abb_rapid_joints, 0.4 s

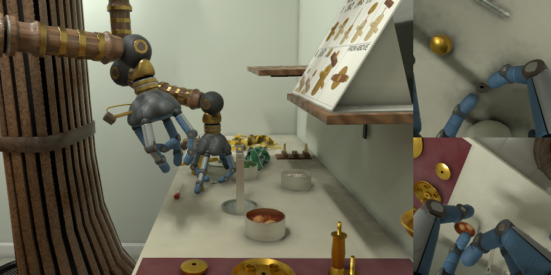R joints -67 -53 36 129 11 -74 -38, 379 -348 968, 29 -11 -95, 17 98 -6, 58, tips 0 -32 179, -25 0 126, 0 45 179, -45 0 179. L joints -23 -6 -2 87 0 -81 10, 437 72 786, 0 0 -100, -97 26 0, 31, tips 0 26 163, 144 0 160, 0 -25 163, -146 0 157. Torso joints 646. Camera 588 -1237 1209, -13 97 -19, 99 13 -2
T_ROB_R: MoveAbsJ [-66.7,-52.5,35.7,128.7,11.5,-74.2,-38.1], vmax, fine, tool0;
T_ROB_R: g_MoveTo 57.5;
T_ROB_R: Set_thumb [0.0,-32.2,178.7];
T_ROB_R: Set_index [-24.9,0.2,125.8];
T_ROB_R: Set_middle [0.2,44.9,178.8];
T_ROB_R: Set_ring [-44.5,0.2,179.0];
T_ROB_L: MoveAbsJ [-23.1,-6.4,-1.9,87.3,-0.4,-80.8,10.0], vmax, fine, tool0;
T_ROB_L: g_MoveTo 31.3;
T_ROB_L: Set_thumb [0.0,25.7,163.0];
T_ROB_L: Set_index [143.5,0.1,159.8];
T_ROB_L: Set_middle [0.0,-25.3,162.8];
T_ROB_L: Set_ring [-146.0,-0.1,157.3];
Set_torso [645.9];

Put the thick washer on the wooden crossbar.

T_ROB_R: g_MoveTo 57.6;
T_ROB_R: Set_thumb [0.0,-31.7,178.8];
T_ROB_R: Set_index [-25.0,0.3,125.9];
T_ROB_R: Set_middle [0.2,45.6,179.3];
T_ROB_R: Set_ring [-44.4,0.3,179.0];
T_ROB_L: MoveAbsJ [-23.1,-6.3,-1.9,86.5,-0.4,-79.9,9.9], vmax, fine, tool0;
T_ROB_L: g_MoveTo 31.7;
T_ROB_L: Set_thumb [0.0,25.6,163.0];
T_ROB_L: Set_index [146.6,0.1,156.8];
T_ROB_L: Set_middle [0.0,-25.7,163.4];
T_ROB_L: Set_ring [-146.1,-0.1,157.2];
